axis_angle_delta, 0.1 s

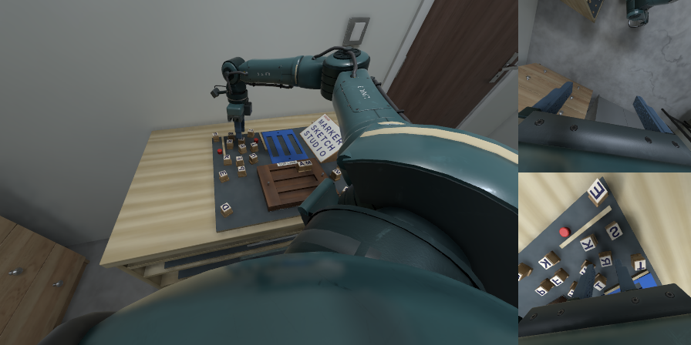R 531 -420 71, 0 0 -100, 56 -83 0, 36. L 349 431 147, 1 -1 -100, -95 30 -2, 110. Base. Head -46 46. Camera 85 -58 434, 48 -50 -72, -72 -69 0

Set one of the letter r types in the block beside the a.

right position: 0.1 -0.1 -0.3; rotation: -0.27 -0.92 0.29 0.4
left position: 0.0 0.0 0.0
base: 0.0 0.0 0.0
head: 0.1 0.0
